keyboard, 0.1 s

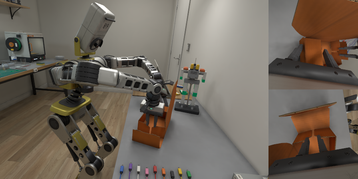R 114 413 681, 6 99 13, -94 2 35, 27. L 215 397 868, 24 73 -64, -57 -43 -70, 70. Base. Camera 488, 2 33 95, 100 -6 0

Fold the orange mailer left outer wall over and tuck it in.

R> z2 L> f4 s1 i2 q2 l1 x25
